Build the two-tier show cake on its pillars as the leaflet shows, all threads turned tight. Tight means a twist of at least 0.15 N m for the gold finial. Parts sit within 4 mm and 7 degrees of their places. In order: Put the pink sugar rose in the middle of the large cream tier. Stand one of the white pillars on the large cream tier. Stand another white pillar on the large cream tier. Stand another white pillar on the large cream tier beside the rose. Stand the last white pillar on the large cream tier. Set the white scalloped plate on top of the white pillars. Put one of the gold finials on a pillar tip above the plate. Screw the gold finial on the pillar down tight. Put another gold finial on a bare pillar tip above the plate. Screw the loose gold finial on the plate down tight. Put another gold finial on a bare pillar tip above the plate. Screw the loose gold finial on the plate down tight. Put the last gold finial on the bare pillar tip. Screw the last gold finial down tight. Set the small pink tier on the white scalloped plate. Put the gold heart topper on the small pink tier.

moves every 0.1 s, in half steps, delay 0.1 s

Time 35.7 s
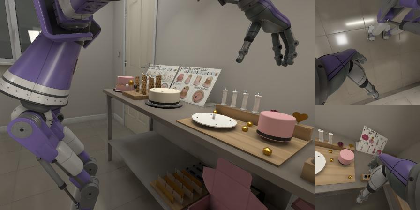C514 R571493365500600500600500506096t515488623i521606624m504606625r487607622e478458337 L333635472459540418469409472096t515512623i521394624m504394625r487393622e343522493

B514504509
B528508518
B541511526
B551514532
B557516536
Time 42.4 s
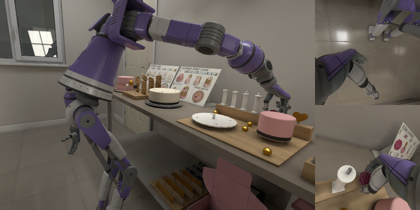C514 R639547437500600500600500493046t515515624i524575625m506576625r490541566e548475414 L365635492478540411476409465096t515512623i521394624m504394625r487393622e371522514

R500480500r500500497
R500460500t501512498i499494499m499493498r500500497
R498444499t501512499r500500497
R500434500r500500497
R500424500
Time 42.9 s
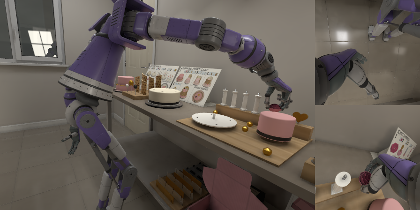C514 R639538436500600500600500493044t515516624i523575625m506575625r490541561e547472411 L365635492478540411476409465096t515512623i521394624m504394625r487393622e371522514

R499414502r500501497e496464483
R496392502e494456482
R490376508502496501500e492458483
R464384532502486501500r500501498e485464472
R435414556500474500500
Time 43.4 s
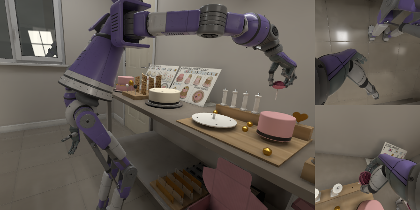C514 R636507440500600501600500498044t515516624i523575625m506575625r490542557e545460404 L365635492478540411476409465096t515512623i521394624m504394625r487393622e371522514

R410452576500466500500
R398480585500462500500
R394498592499458502500
R392502595501458503500
R391504592501458503500e494496491
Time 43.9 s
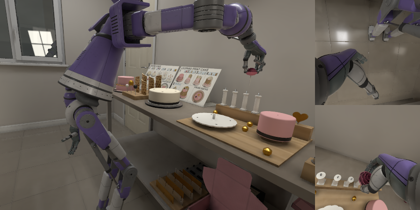C514 R613501459501600500596499528044t515516624i523575625m506575625r490542556e539459396 L365635492478540411476409465096t515512623i521394624m504394625r487393622e371522514

R391502592501458503500e500494500
R389502596501458503500e506496509
R392504595501460503500e513498517
R394502595502460501500e518496528
R393502596502458501500e523492538
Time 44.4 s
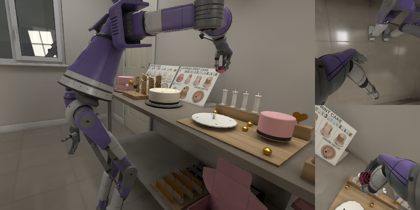C514 R584501484501600500579499561044t515516624i523575625m506575625r490542556e540459397 L365635492478540411476409465096t515512623i521394624m504394625r487393622e371522514

R396502596501458503500
R396500596501458503500
R394500599501458503500
R396500596502458501500t499512498m501494499r499501500e532490581
R395500593502460501500e529488586
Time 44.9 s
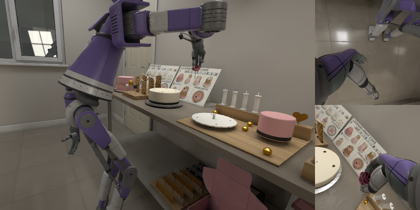C514 R556501510500600500550500587044t515516624i523575625m506575625r490542556e548457411 L365635492478540411476409465096t515512623i521394624m504394625r487393622e371522514

R393500589500460500500e526490591
R388500590500458500500e521492603
R390504587502460501500e512498609
R400520577502464501500e506508600
R415542565502470501500t502512498e500522592
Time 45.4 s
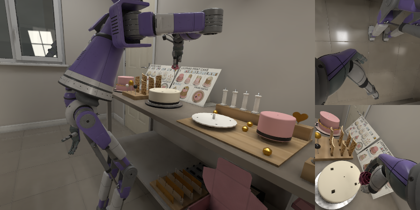C514 R527502533500600500515500599044t514516624i523575625m507576625r489543556e554455437 L365635492478540411476409465096t515512623i521394624m504394625r487393622e371522514

R441562546502478501500e498534564
R467574527500488500500
R486566510500494500500
R495552504
R500528500
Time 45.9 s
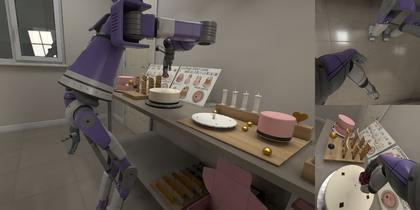C514 R515518542500600500500500600044t515516624i523575625m507576625r489543556e553463453 L365635492478540411476409466096t515512623i521394624m504394625r487393622e371522514

hold
hold
hold
R501506503497500501500
R501514506494500499500
R501518506494500499500
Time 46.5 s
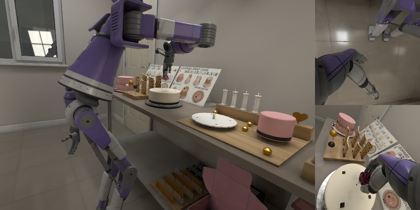C514 R516521542500600499500501600044t515516624i523575625m507576625r489543556e553466453 L365635492478540411476409465096t515512623i521394624m504394625r487393622e371522514

R502514504496500500500
R502508501
R500504500
hold
hold
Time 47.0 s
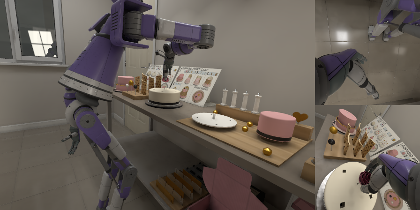C514 R516524543501600496500504600044t515516624i523575625m507576625r489543556e553467455 L365635492478540411476409465096t515512623i521394624m504394625r487393622e371522514

R500506500
R500514500
R500524500
R500532500
R500538500e496516502
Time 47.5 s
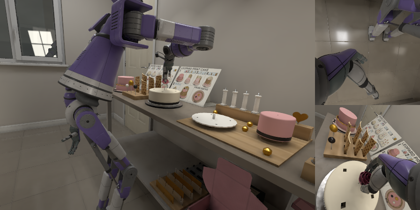C514 R516529543501600496500504600044t515516624i523575625m507576625r489543556e553470455 L365635492478540411476409465096t515512623i521394624m504394625r487393622e371522514

R500538500
R500536500
R500532500
R500520500
hold
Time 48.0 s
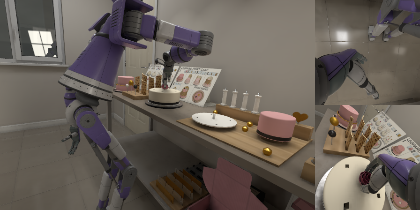C514 R516537543501600496500504600044t515516624i523575625m507576625r489543556e552474456 L365635492478540411476409465096t515512623i521394624m504394625r487393622e371522514

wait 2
Rt501506500i500497500m500496500
Rt500499500i500499500m500499500
Ri500501500m500501500
Rt500499500i500502500m500502500
Rt500499500i500503500m500503500
Rt500498500i500503500m500503500
Rt500495500i500507500m500507500r500498504
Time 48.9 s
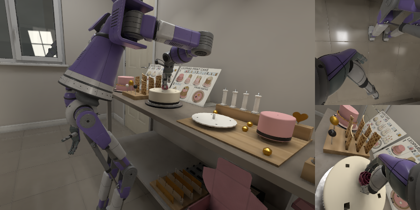C514 R516537543501600496500504600049t515513624i524577625m507578626r489543556e552474456 L365635492478540411476409465096t515512623i521394624m504394625r487393622e371522514

Rt500496500r500499505
Rr500499505
Rr501499505
R500490500i500501500r501499504
R500472500r500499504
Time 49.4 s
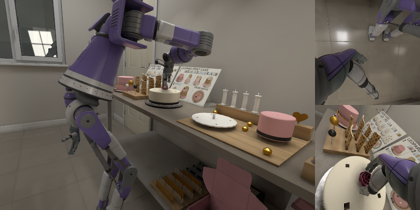C514 R516537543501600496500504600060t515509624i524584625m507585626r490541563e552474456 L365635492478540411476409465096t515512623i521394624m504394625r487393622e371522514

R500454500
R500440500
R508426495500504500500e507452493
R519412488500508500500e507442481
R546426472500520500500e507454458
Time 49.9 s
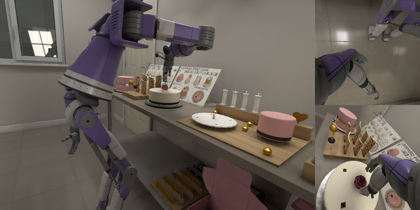C514 R516524543501600496501504600060t515509624i524584625m507585626r490540566e553467455 L365635492478540411476409466096t515512623i521394624m504394625r487393622e371522514

R581460449500536500500e507476424
R606490432500546500500e504496406
R617498425503550499500e497500402
R614502427501550498500e493502413
R613500429500550500500e488502424
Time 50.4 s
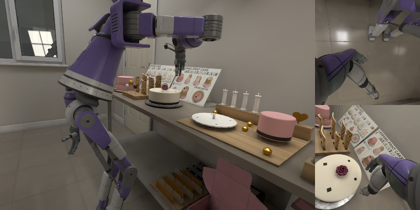C514 R541514527500600498538502593060t515509624i524584625m507585626r490540566e553461431 L365635492478540411476409465096t515512623i521394624m504394625r487393622e371522514

R616500426500550500500e486502428
R614502427501548498500e484502438
R614502427501550498500e485502448
R616498426501552498500e486500458
R614502427499550497500e488502469
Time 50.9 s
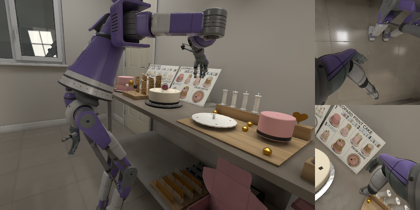C514 R569514509499600499572501569060t515509624i524584625m507585626r490540566e550461417 L365635492478540411476409465096t515512623i521394624m504394625r487393622e371522514

R614498427499550497500e492500479
R605508433501546498500e496502491
R589518444501538498500
R561524462499526497500
R527534484498512499500
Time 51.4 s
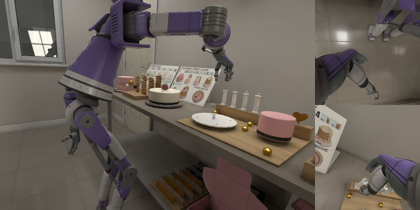C514 R597515491499600500594500533060t515509624i524584625m507585626r490540566e548462411 L365635492478540411476409465096t515512623i521394624m504394625r487393622e371522514

R508530495
hold
hold
hold
R502514504t500506500i500494500m499494499
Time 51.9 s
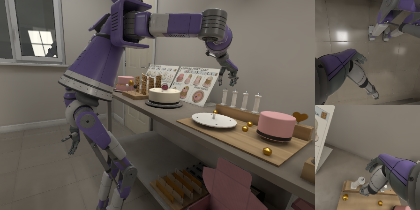C514 R600521489500600500596500528060t515509624i524584625m507585626r490540566e548464412 L365635492478540411476409465096t515512623i521394624m504394625r487393622e371522514

R506530506t500511500i500489500m499489499
R504542505t500505500i500498500m500498499
R500546500t500501500i500499500m500499500
R500540500t500503500i500497500m500496500
R500534500m500496500
